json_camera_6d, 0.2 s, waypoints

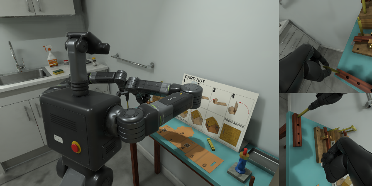R 33 85 1061, 39 85 36, 6 -42 91, 0, tips 21 44 80, 17 48 125, 6 44 74, -10 40 66, -22 39 60. L -85 41 1184, 5 91 41, -4 41 -91, 0, tips 15 -36 125, 16 -56 126, 6 -44 70, -10 -40 62, -21 -39 56. Base. Camera 623, -5 -91 -41
{"right": {"position": [0.033, 0.085, 1.061], "rotation": [-0.919, 0.330, 0.216, 0.064, -0.416, 0.907], "gripper": 0.000, "thumb": [0.021, 0.044, 0.080], "index": [0.017, 0.048, 0.125], "middle": [0.006, 0.044, 0.074], "ring": [-0.010, 0.040, 0.066], "little": [-0.022, 0.039, 0.060]}, "left": {"position": [-0.085, 0.041, 1.184], "rotation": [0.998, -0.026, -0.056, -0.040, 0.411, -0.911], "gripper": 0.000, "thumb": [0.015, -0.036, 0.125], "index": [0.016, -0.056, 0.126], "middle": [0.006, -0.044, 0.070], "ring": [-0.010, -0.040, 0.062], "little": [-0.021, -0.039, 0.056]}, "base": [0.000, 0.000, 0.000]}

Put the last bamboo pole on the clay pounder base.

{"right": {"position": [0.033, 0.085, 1.060], "rotation": [-0.919, 0.330, 0.216, 0.064, -0.416, 0.907], "gripper": 0.000, "thumb": [0.021, 0.044, 0.080], "index": [0.017, 0.048, 0.125], "middle": [0.006, 0.044, 0.074], "ring": [-0.010, 0.040, 0.067], "little": [-0.022, 0.038, 0.061]}, "left": {"position": [-0.065, 0.023, 1.186], "rotation": [0.994, -0.072, -0.076, -0.041, 0.397, -0.917], "gripper": 0.000, "thumb": [0.016, -0.041, 0.123], "index": [0.017, -0.051, 0.125], "middle": [0.006, -0.044, 0.069], "ring": [-0.010, -0.040, 0.061], "little": [-0.021, -0.039, 0.056]}, "base": [0.000, 0.000, 0.000]}
